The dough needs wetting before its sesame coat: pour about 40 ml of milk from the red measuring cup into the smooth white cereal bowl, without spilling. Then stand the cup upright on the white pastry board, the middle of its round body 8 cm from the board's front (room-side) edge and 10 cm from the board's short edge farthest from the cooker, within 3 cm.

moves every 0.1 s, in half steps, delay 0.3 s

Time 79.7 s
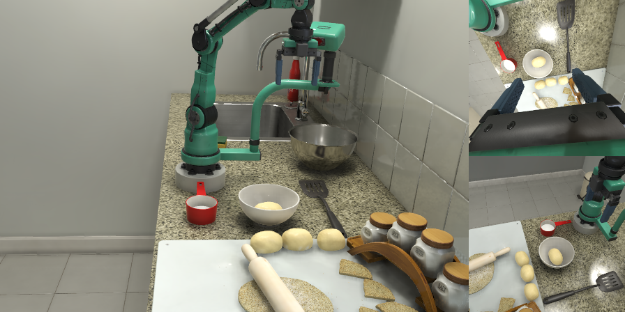C521 R539566540500600500600500508076

hold
R493504500
R483510499500500500495
R464524499
R442538498500500500493
R425550500
R419554499503500501500
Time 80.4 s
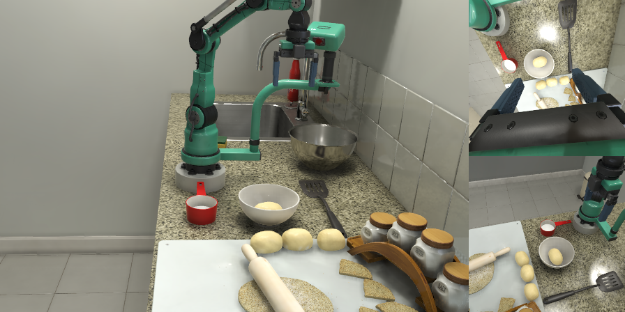C521 R536568540500600500600500508071

R416560498
R417562500506500501496
R420564500
R422564499506500501497
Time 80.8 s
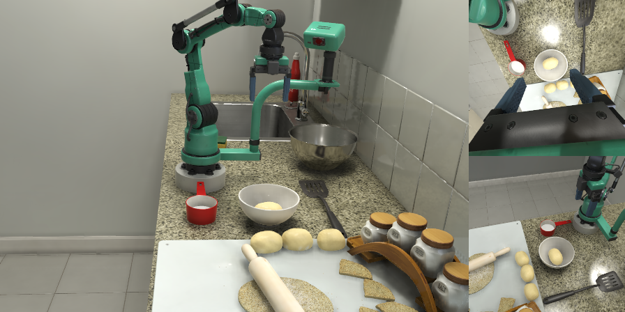C521 R519579540500600501600499508069

R423568498506500501500
R426572499507500503500
R432576500507500503500
R434580501508500502496
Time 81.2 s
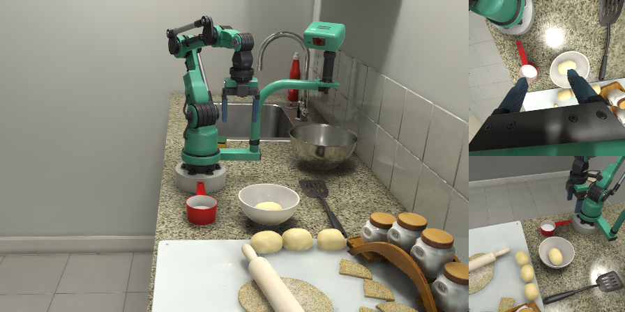C521 R504592540500600505600499508062

R443582500507500500500
R451588500507500500500
R465584501506500501500
R478572502504500502495
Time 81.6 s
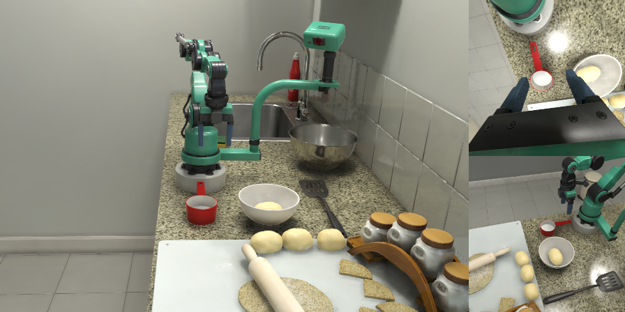C521 R489610540500599511600499508058

R488554500
R496534500
R500518500
hold
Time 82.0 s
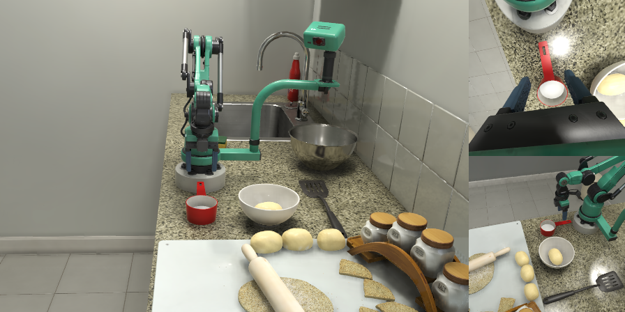C521 R484624540499599514600500508053

hold
R500502500500500500494
R502512499
R502526499500500500489
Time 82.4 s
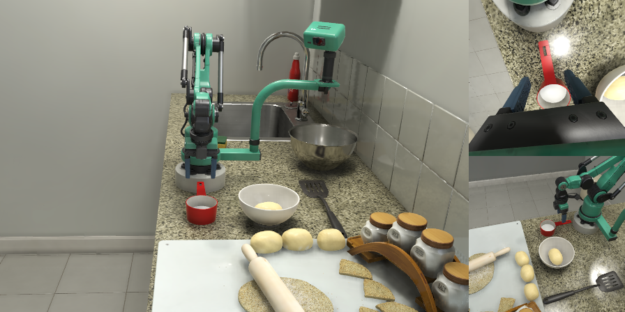C521 R484628540499599514600500508053

R503540498
R503550498
R503550501
R501542502
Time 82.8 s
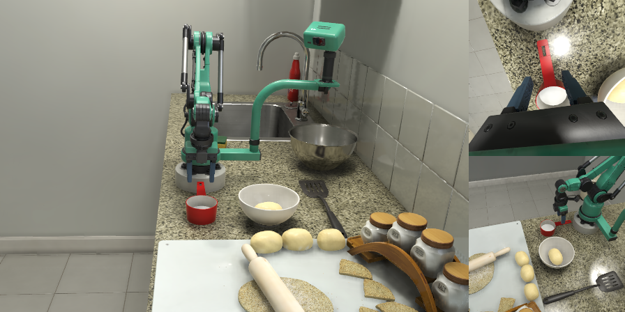C521 R484633540499599514600500508042

R500530500
R500518500
hold
R500502500
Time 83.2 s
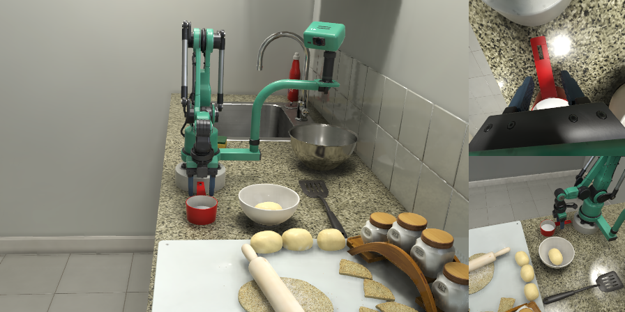C521 R484641540499599514600500508042

hold
R500500500500498500460
R500500500500500500460
R500500500500500500460
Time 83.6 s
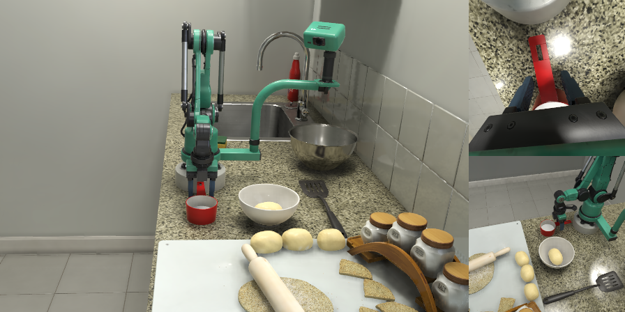C521 R484643540499599514600500508042

hold
R500500500500500500460
hold
hold
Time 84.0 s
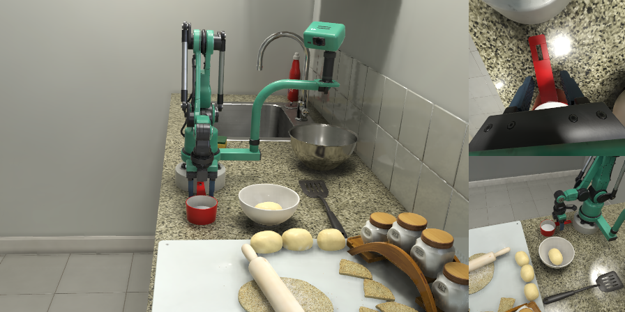C521 R484643540499599514600500508030

hold
hold
hold
hold
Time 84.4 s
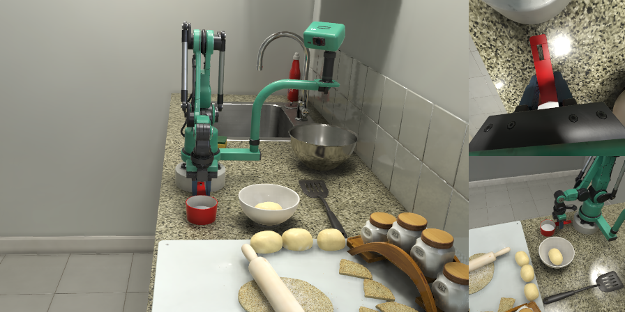C521 R484643540499599514600500508022

R500496500
R500488500
R502476499
R504464500
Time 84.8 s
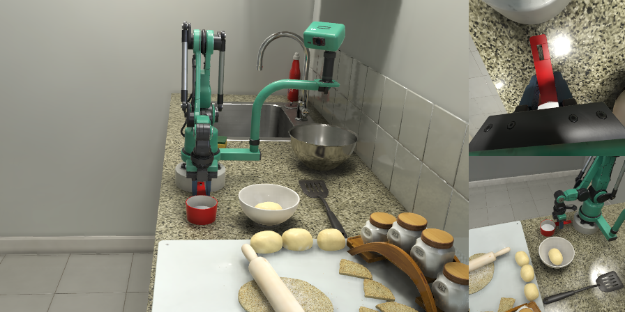C521 R484642540499599514600500508022

R510452501501500497500
R518444503503498493500
R539436506506496487500
R562432509508496479500
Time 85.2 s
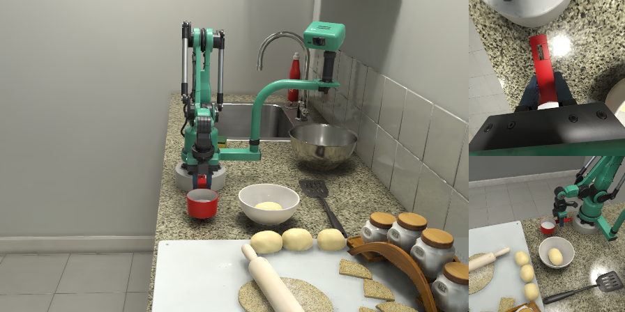C521 R485635540499599514600500508022

R582444510509496476500
R596458511510496475500
R603474511508498479500
R605482510507498481500
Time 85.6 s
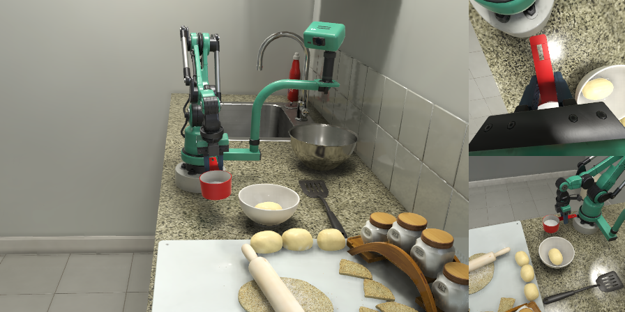C521 R497623541511598519599486511022

R610490510505498485500
R607496509503500489500
R600500509
R587504507501500494500
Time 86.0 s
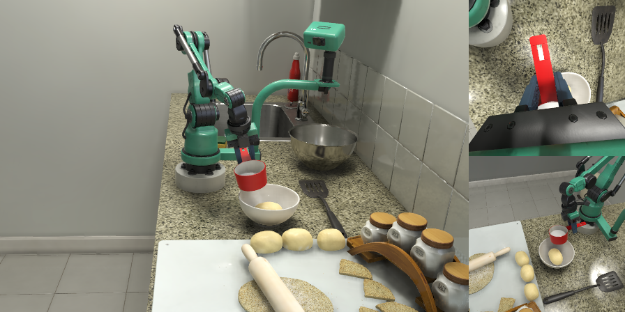C521 R518618544523594525596474512022

R561504504
R537504503
R519502500
R507500500
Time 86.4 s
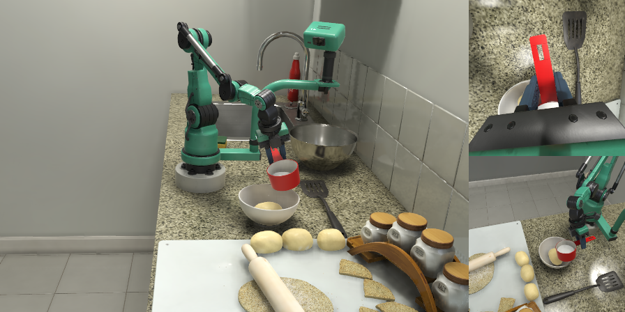C521 R536619545526593526595470512022

hold
hold
hold
hold
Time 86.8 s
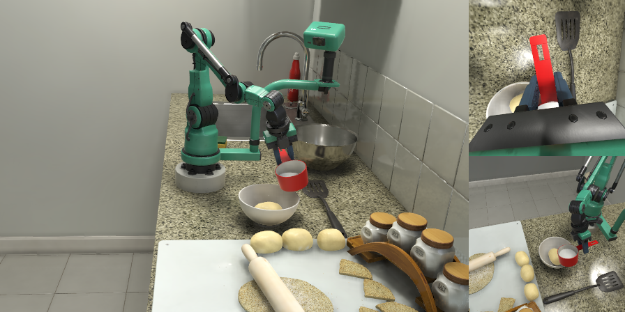C521 R538619546526593526595470512022

hold
hold
hold
hold
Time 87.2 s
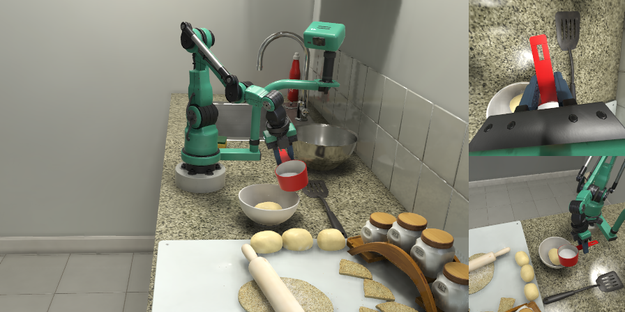C521 R538619546526593526595470512022

hold
hold
hold
hold
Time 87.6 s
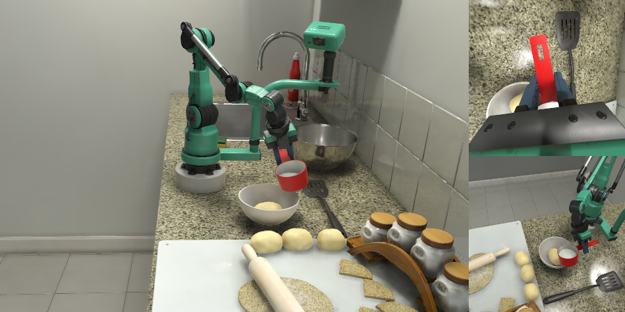C521 R538619546526593526595470512022

hold
R500498500501500497500
R499498498502500492500
R493500497507500484500
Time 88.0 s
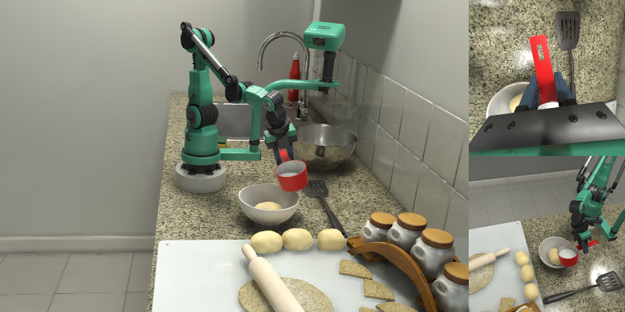C521 R538619546526593526595470512022

R489504497510500478500
R485508495510500475500
R484510493509500473500
R484508493510500475500
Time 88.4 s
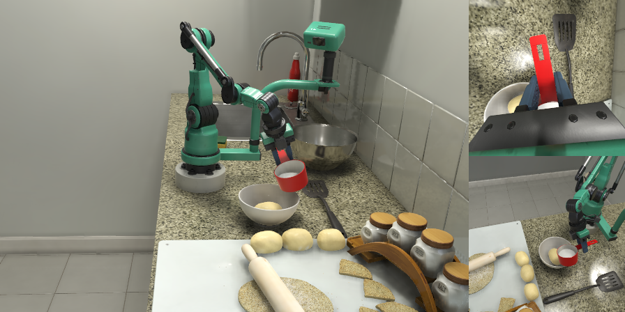C521 R537619545534590529592462510022

R488504496511500479500
R493500497507500484500
R496498498505500485500
R499496498505500485500
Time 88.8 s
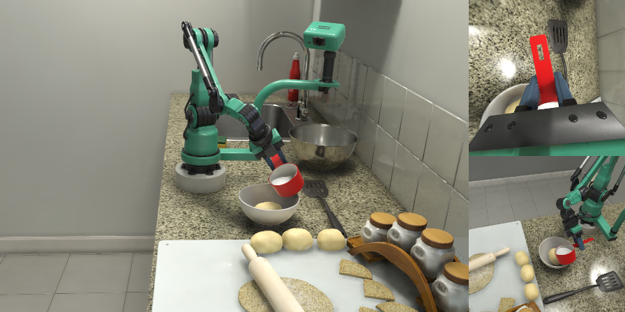C521 R534621544551578536582444506022

R497496499506500487500
R497496499506500487500
R497498499506500487500
R497498499506500487500
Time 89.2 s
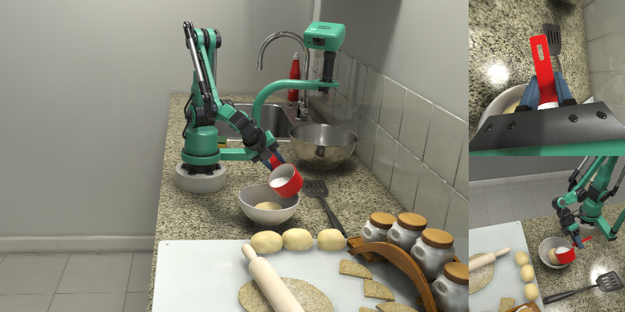C521 R533620544558572539577436504022

R497498499504500488500
R496498498503500486500
R496498498505500485500
R496498498506500487500
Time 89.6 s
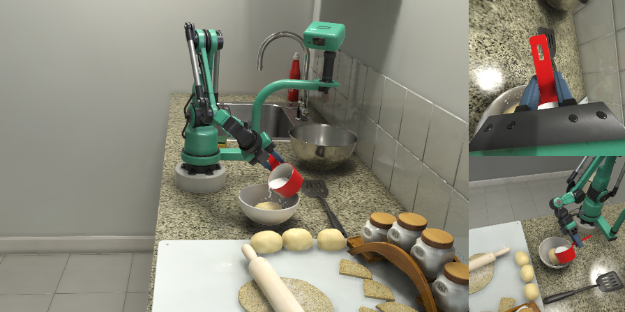C521 R533620544565564542570428501022

R497498499506500487500
R497496499506500487500
R496494498506500487500
R496494498506500487500
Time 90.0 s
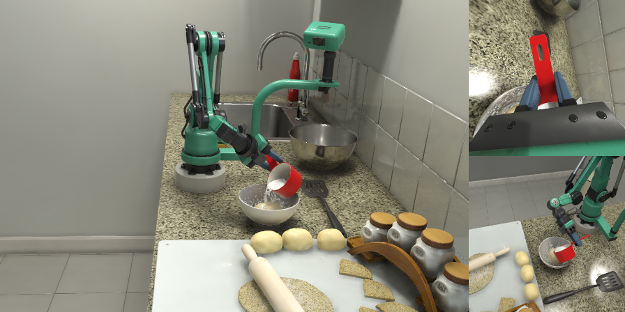C521 R532619543570556544563422498022

R496496498504500488500
R496496498504500488500
R496494498506500487500
R496496498504500491500
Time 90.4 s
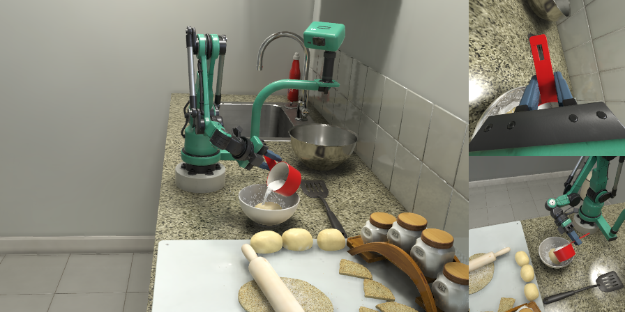C521 R531618543576546546554416494022

R497498499503500493500
hold
hold
hold
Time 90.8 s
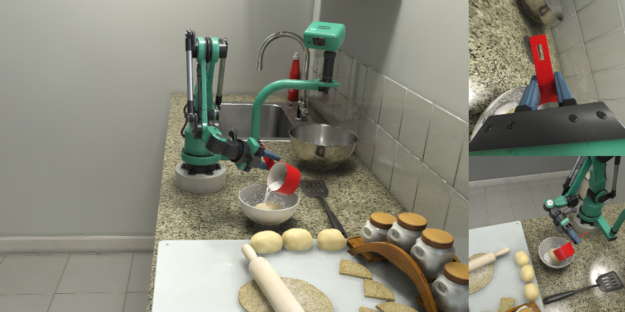C521 R530617542579540547549413492022

R500500500498500504500
R499500498496500509500
R498502497492500517500
R497502495488500526500
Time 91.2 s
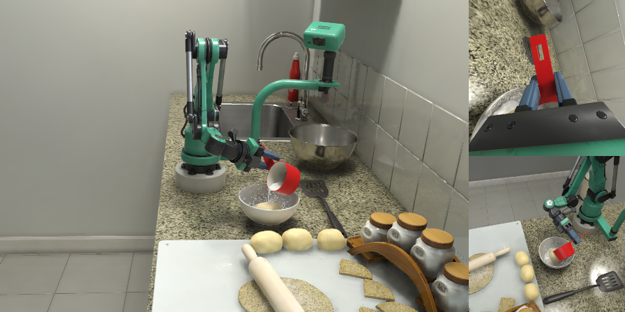C521 R530617542579539547548413492022

R495502492486500530500
R490502487487500532500
R486502481487500532500
R482500476485500533500
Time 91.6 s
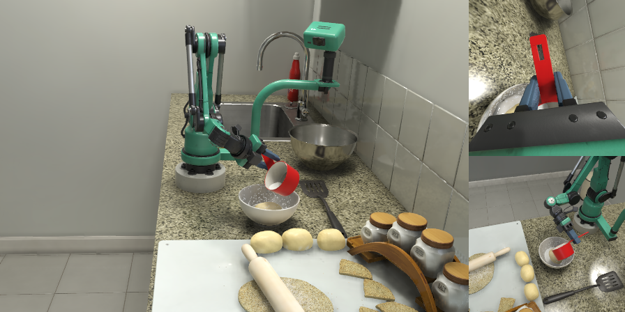C521 R530618542572553545560420497022

R478498472485500533500
R472498466485500533500
R466500457486500535500
R459500450486500535500
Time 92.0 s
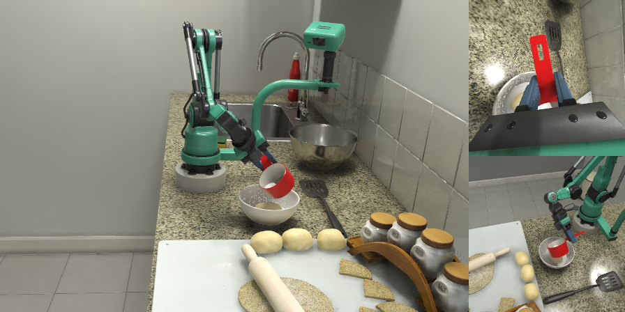C521 R526618537555575537579439505022

R452500438487500532500
R444502429485500533500
R436504420485500533500
R432506413487500532500
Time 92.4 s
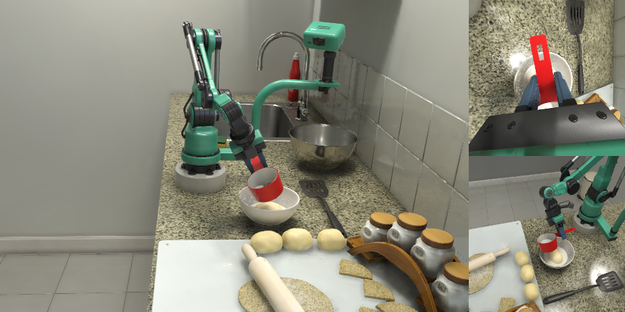C521 R518618526535589529591460510022

R431512411489500528500
R432516413490498525500
R432522410490498522500
R434528414490500518500
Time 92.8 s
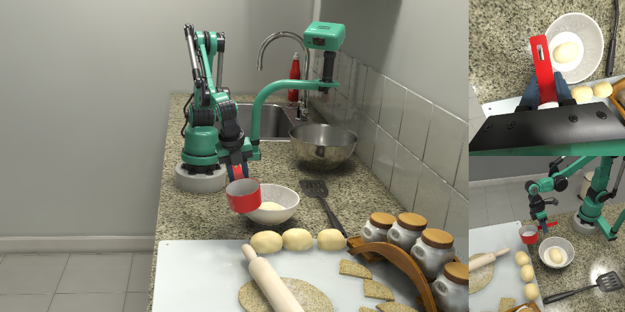C521 R504619509515597521598482513022

R438540419492500514500
R443550427495500510500
R459556445497500507500
R471558461
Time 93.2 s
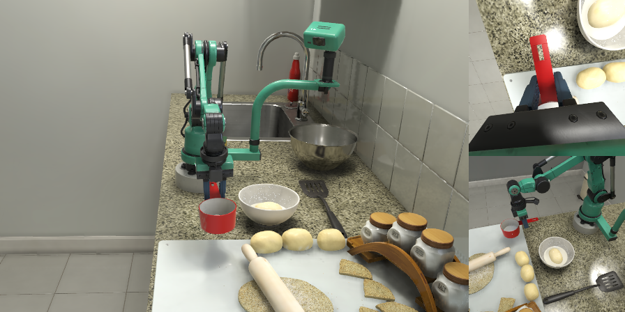C521 R490625491501599515599497514022

R485550479
R494540490
R499526498
R500516500
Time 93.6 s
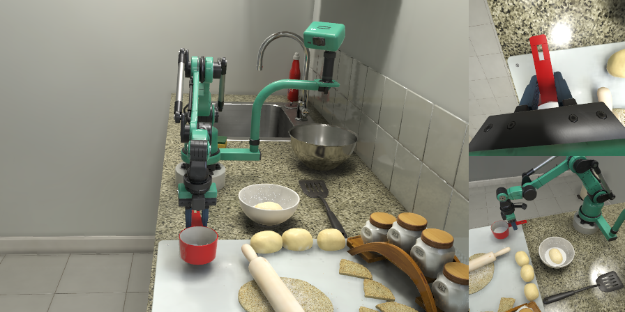C521 R484636483498599514599500514022

hold
hold
hold
hold
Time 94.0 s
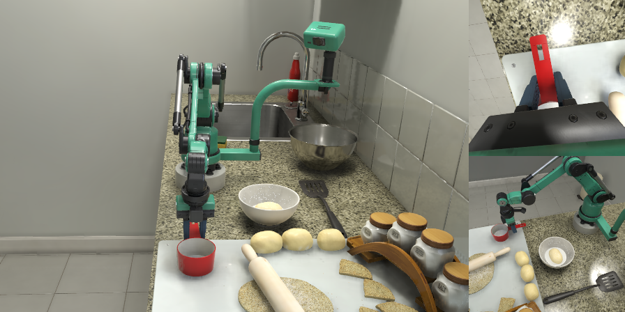C521 R484640482498599514599500514022

R500502500500500500520
hold
hold
hold
